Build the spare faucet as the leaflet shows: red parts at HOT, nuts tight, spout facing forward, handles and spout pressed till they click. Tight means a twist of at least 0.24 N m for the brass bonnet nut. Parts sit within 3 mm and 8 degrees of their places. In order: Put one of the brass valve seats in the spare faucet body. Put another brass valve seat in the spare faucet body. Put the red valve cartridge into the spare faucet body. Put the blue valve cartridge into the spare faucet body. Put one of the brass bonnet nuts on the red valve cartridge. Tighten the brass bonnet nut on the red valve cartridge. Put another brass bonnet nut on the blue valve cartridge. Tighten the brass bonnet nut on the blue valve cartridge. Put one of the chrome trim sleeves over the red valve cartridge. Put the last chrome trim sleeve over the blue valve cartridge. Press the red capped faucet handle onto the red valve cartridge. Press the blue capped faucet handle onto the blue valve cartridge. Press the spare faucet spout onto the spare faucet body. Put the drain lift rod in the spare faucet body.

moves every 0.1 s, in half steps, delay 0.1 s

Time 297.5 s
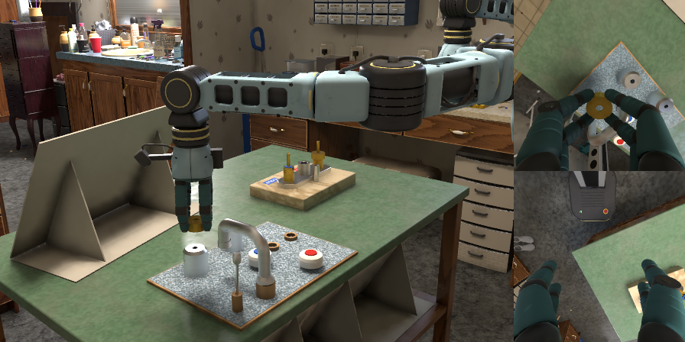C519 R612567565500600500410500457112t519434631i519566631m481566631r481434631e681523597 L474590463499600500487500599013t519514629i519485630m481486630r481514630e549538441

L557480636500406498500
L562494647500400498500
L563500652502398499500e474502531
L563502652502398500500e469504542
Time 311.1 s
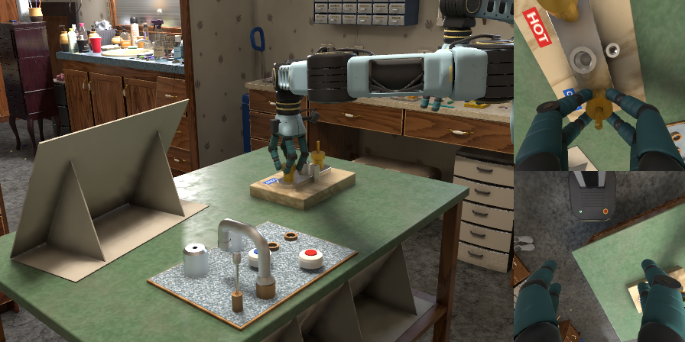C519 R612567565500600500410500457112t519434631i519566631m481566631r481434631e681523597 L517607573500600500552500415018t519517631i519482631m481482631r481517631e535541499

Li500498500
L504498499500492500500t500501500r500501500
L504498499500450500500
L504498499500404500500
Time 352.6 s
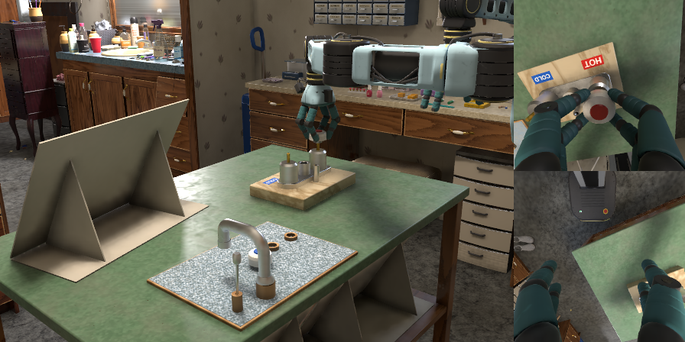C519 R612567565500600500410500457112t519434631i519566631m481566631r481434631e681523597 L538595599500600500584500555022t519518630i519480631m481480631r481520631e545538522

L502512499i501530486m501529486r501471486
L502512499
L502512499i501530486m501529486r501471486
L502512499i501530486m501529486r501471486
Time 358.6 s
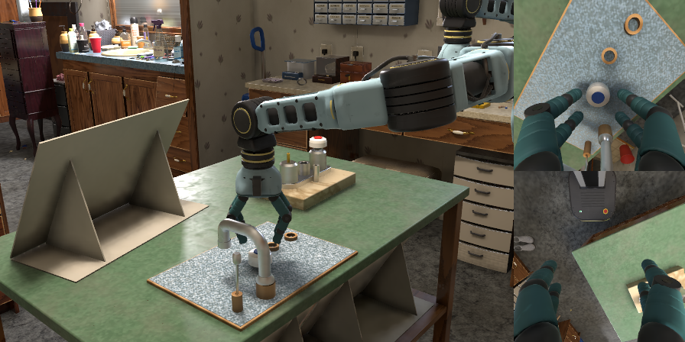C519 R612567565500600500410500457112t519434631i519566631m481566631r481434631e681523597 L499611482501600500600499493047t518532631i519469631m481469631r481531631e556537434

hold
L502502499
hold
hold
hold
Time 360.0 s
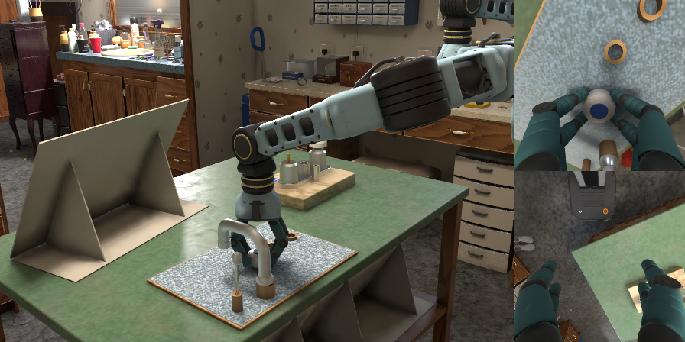C519 R612567565500600500410500457112t519434631i519566631m481566631r481434631e681523597 L499621481500600500600500492029t518522632i519477631m481477631r481522631e554537436

Lt500479491i500531486m500531486r500470486
Lt500483494i500525489m500526489r500475490
L504494501t500488496i500520492m500520492r500481493
L505474512
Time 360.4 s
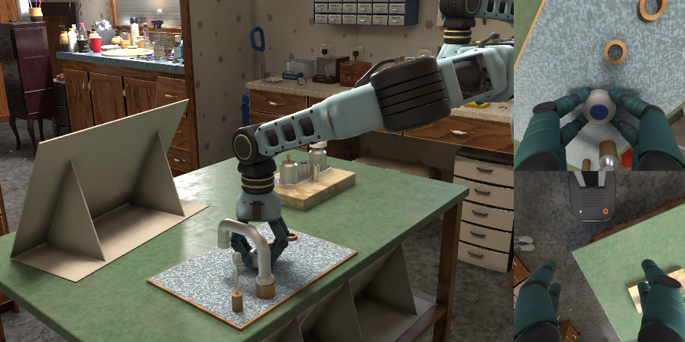C519 R612567565500600500410500457112t519434631i519566631m481566631r481434631e681523597 L499621482500600500600500492023t519519630i519480630m481480630r481520630e554537436

L507450529e498502501
L515434565e486504513
L523432600t499486495i500523491m500523490r500478491e470506532
L530438629500498500500t499484494i500526489m500526488r500475489e454504552
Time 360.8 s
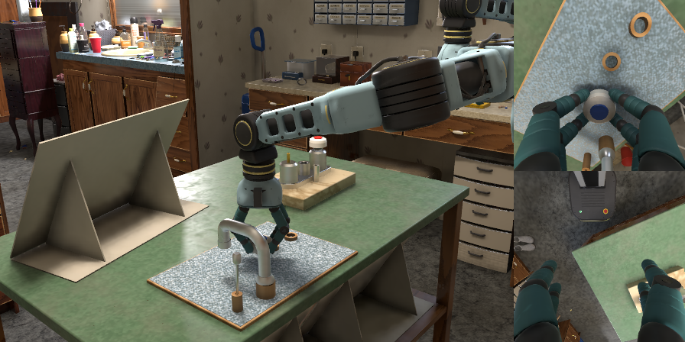C519 R612567565500600500410500457112t519434631i519566631m481566631r481434631e681523597 L500614486500600500600500492024t519520630i519480630m481480630r481520630e554537436

L533446642t499482493i500528487m500528486r500472487e446504567
L532452646500498500500
L532456646500498500500
L534456646
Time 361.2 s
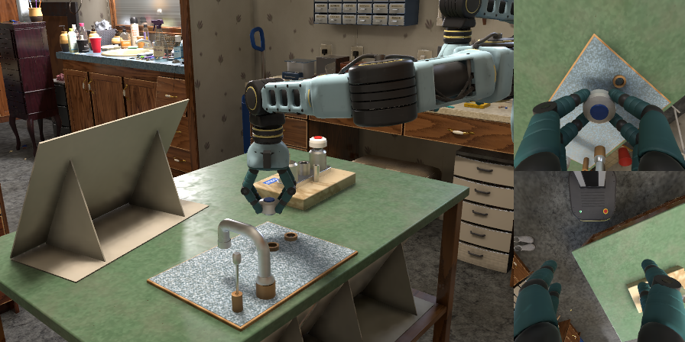C519 R612568565500600500410500457112t519434631i519566631m481566631r481434631e681523597 L505605511500600500600500493023t519519630i519480630m481480630r481520630e545538446

L536456647502498500500
L534456646502498500500
L534456646502498500500
L534456646502498500500
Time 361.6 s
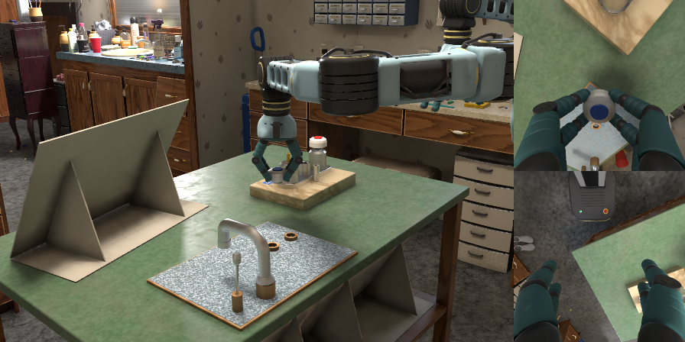C519 R612567565500600500410500457112t519434631i519566631m481566631r481434631e681523597 L510597537500600499600500495023t519519630i519480630m481480630r481520630e536538465

L535458643
L531468631502498500500
L527482614501498502500e509490612
L520498579e510490583
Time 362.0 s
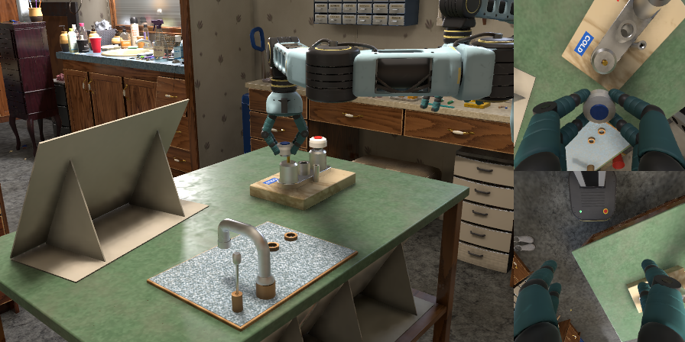C519 R612567565500600500410500457112t519434631i519566631m481566631r481434631e681523597 L515591562501600499600499496023t519519630i519480630m481480630r481520630e533537488

L511510546e507500547
L506512518e505504520
L503508505502500500500t499485495i501525489m501525489r501476489
Lt499489496i501519492m501519492r501481492
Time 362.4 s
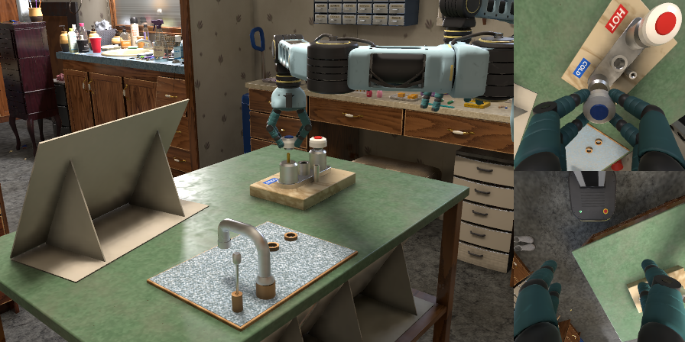C519 R612567565500600500410500457112t519434631i519566631m481566631r481434631e681523597 L518591574500600499600500496023t519519630i519480630m481480630r481520630e535536499

Li501519492m501519492
Li501519492m501519492r501481492
Li501519492m501519492r501481492
hold
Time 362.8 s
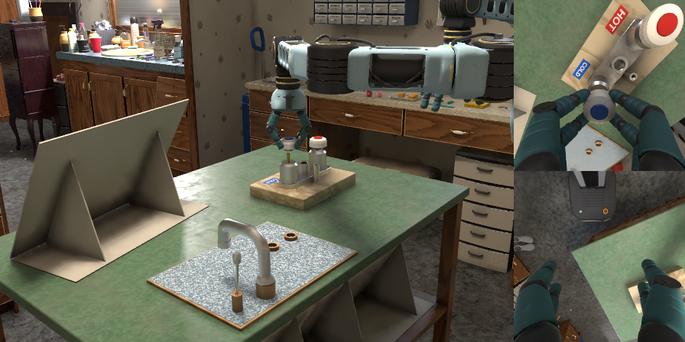C519 R612567565500600500410500457112t519434631i519566631m481566631r481434631e681523597 L518592574500600500600500497024t519520630i519480630m481480630r481520630e535536499

L502500499t499486495i501523490m501523490r501477490
L502504499t499484494i501526488m501526488r501474488
L502508499i501526488m501526488r501474488
L500510498t500483494i501526488m501527488r501474488
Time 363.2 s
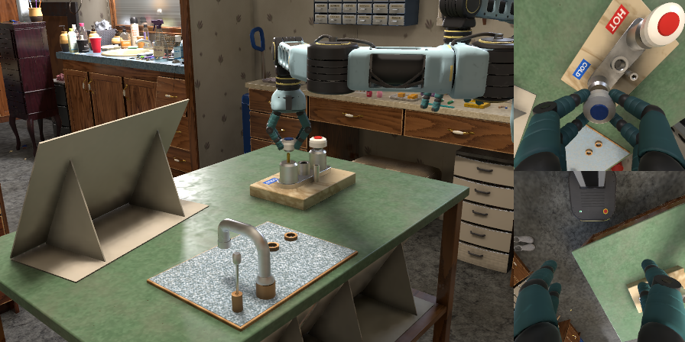C519 R612567565500600500410500457112t519434631i519566631m481566631r481434631e681523597 L518593574500600500600500497023t519520630i519480630m481480630r481520630e535536499

L502510499i501526488m501527487r501474488
L502510499
L502512499
L502512499
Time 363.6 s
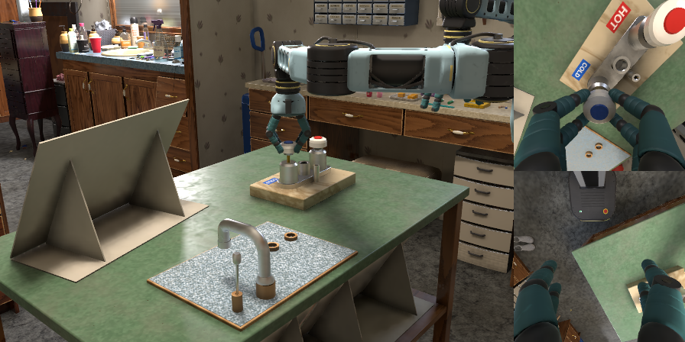C519 R612567565500600500410500457112t519434631i519566631m481566631r481434631e681523597 L517595574500600500600500497023t519520630i519480630m481480630r481520630e535537499

L502512499
L504512499
L504510499
L504510499
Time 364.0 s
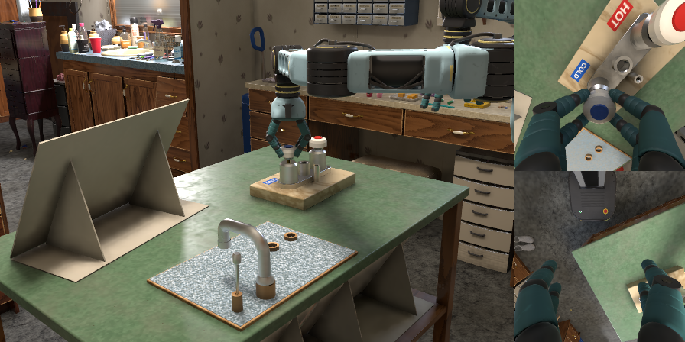C519 R612567565500600500410500457112t519434631i519566631m481566631r481434631e681523597 L517597574500600500600500497023t519520630i519480630m481480630r481520630e535538499

L502510499t499484494i501527488m501526488r501473488
L502512499i501527488m501526488r501473488
L502512499t499483493i501528486m501528486r501472486
L502518499t499480492i501532483m501532483r501468483
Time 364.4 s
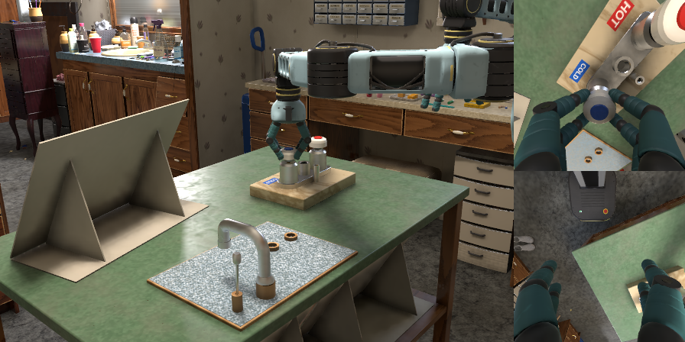C519 R613567565500600500410500457112t519434631i519566631m481566631r481434631e681523597 L517599574500600500600500497023t519520630i519480630m481480630r481520630e535538499

L502522499t499478490i501535480m501535480r501465480
L502526499t499477489i501537478m501536478r501464479
L502530500t499476489i500536479m500536479
L502532500
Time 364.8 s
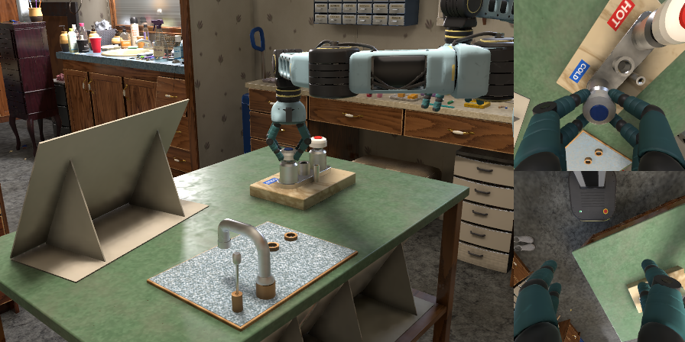C519 R613567565500600500410500457112t519434631i519566631m481566631r481434631e681523597 L517599574499600501600501497022t519519629i519481630m481481630r481519629e535539499

L500500500
hold
hold
hold
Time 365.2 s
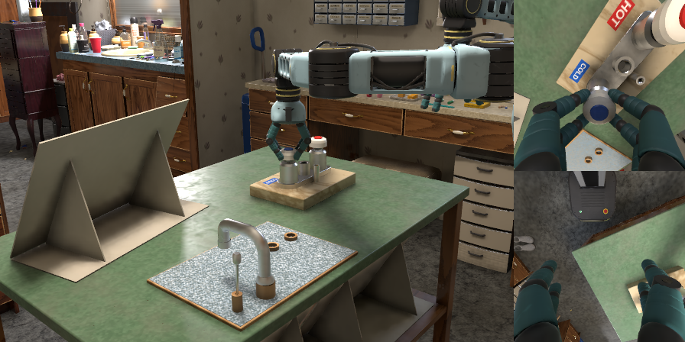C519 R612568565500600500410500457112t519434631i519566631m481566631r481434631e681523597 L517599574500600500600500497022t519519629i519481630m481481630r481519629e535539499

hold
hold
L502496499
L502492499
hold
